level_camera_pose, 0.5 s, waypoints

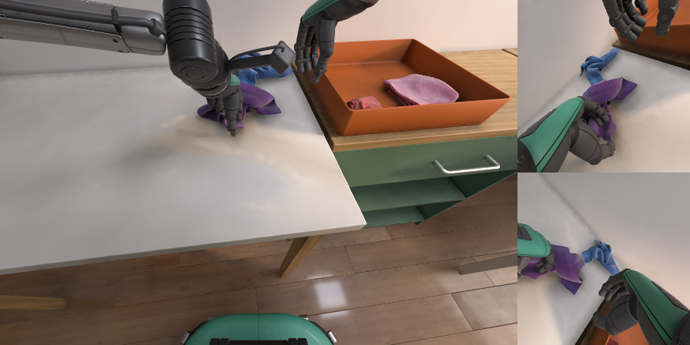R 104 179 391, 1 100 -1, -37 1 93, 30, tips 15 24 124, 21 69 125, 4 69 125, -12 70 121, -28 72 109. L -55 268 338, 1 100 2, 0 2 -100, 34, tips 15 -21 124, 24 -71 125, 6 -71 124, -10 -40 65, -21 -39 59. Base. Head 0 32. Camera 1087, 0 80 59, 100 0 0
R526545348501600499463501593030t500500500i500500500m500500500r500500500l500500500 L486567334501600502500502400034t500500500i500500500m500500500r500500500l500500500 B500500500 E500500

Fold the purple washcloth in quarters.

L486568335501600499500499400020t500492500i499505500m500506499r500500495l501499496
